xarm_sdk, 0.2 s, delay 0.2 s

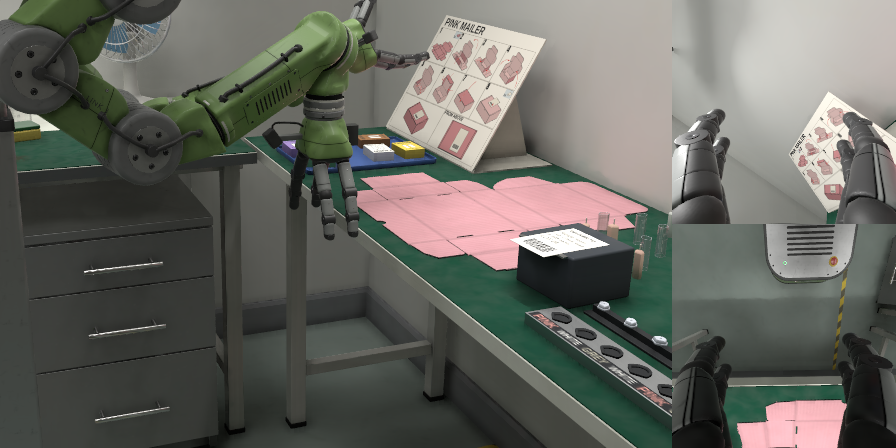R 363 -138 831, 0 0 -100, 0 100 0, 126, tips 18 -74 147, 18 74 147, -18 74 147, -18 -74 147. L 640 194 1065, 92 25 32, 39 -30 -87, 126, tips 18 74 147, 18 -74 147, -18 -74 147, -18 74 147. Base. Camera -136 -1403 1281, 36 87 -32, 93 -38 2
right.set_servo_cartesian([362.6, -138.2, 830.8, -180.0, -0.1, 180.0])
right.set_gripper_position(850)
right.move_thumb(18.4, -73.8, 146.7)
right.move_index(18.4, 73.6, 146.7)
right.move_middle(-18.4, 73.6, 146.7)
right.move_ring(-18.4, -73.6, 146.7)
left.set_servo_cartesian([640.4, 193.9, 1064.8, -69.8, -21.9, -82.8])
left.set_gripper_position(850)
left.move_thumb(18.4, 74.0, 146.6)
left.move_index(18.4, -74.0, 146.6)
left.move_middle(-18.4, -74.0, 146.6)
left.move_ring(-18.4, 74.0, 146.6)
base.move(0.0, 0.0, 0.0)

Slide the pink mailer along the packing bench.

right.set_servo_cartesian([362.9, -138.2, 830.6, -180.0, -0.1, 180.0])
left.set_servo_cartesian([691.5, 111.5, 1074.3, -71.4, -2.5, -102.9])
left.move_index(18.4, -74.1, 146.5)
left.move_ring(-18.4, 74.1, 146.5)
base.move(0.0, -0.1, 0.0)
